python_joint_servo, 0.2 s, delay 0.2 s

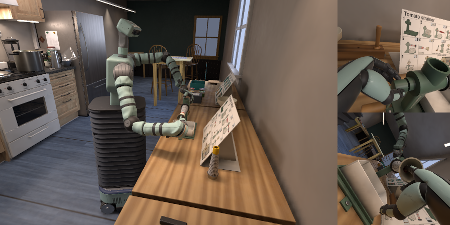R joints 10 32 34 81 145 -124 -53, 403 -402 89, 40 51 -76, 12 80 59, 48, tips 12 15 104, 23 120 81, 4 32 55. L joints 101 32 -114 91 111 8 61, 484 -111 153, -36 -74 -57, -93 34 14, 16, tips 13 -24 104, 20 -52 105, 5 -53 106. Torso joints 267. Base. Camera 156 -1394 598, 14 92 -37, 99 -14 2
right.servo_j([0.173, 0.562, 0.590, 1.407, 2.529, -2.172, -0.917])
right.gripper.move(0.048)
right.move_thumb(0.012, 0.015, 0.104)
right.move_index(0.023, 0.120, 0.081)
right.move_middle(0.004, 0.032, 0.055)
left.servo_j([1.767, 0.558, -1.989, 1.587, 1.936, 0.135, 1.069])
left.gripper.move(0.016)
left.move_thumb(0.013, -0.024, 0.104)
left.move_index(0.020, -0.052, 0.105)
left.move_middle(0.005, -0.053, 0.106)
torso.move(0.267)
base.move(0.000, 0.000, 0.000)

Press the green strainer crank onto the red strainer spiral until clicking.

right.servo_j([0.176, 0.533, 0.580, 1.447, 2.493, -2.144, -0.910])
right.gripper.move(0.049)
right.move_index(0.022, 0.119, 0.083)
right.move_middle(0.004, 0.034, 0.053)
left.servo_j([1.761, 0.565, -1.983, 1.591, 1.930, 0.131, 1.069])
left.gripper.move(0.000)
left.move_thumb(0.014, -0.053, 0.091)
left.move_index(0.018, -0.038, 0.100)
left.move_middle(0.004, -0.036, 0.096)
